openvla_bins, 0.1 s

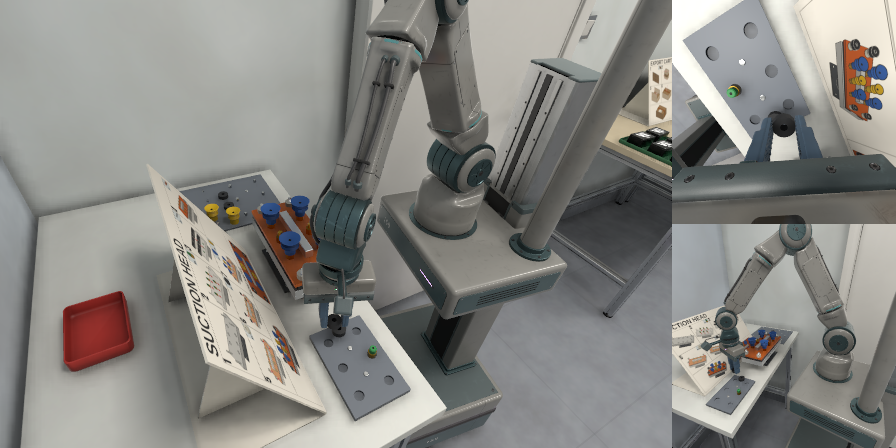R -3 166 663, -7 77 63, -99 3 -14, 26. Base. Camera 621, 7 -77 -63

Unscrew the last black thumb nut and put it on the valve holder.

127 141 129 127 155 149 0 128 128 128
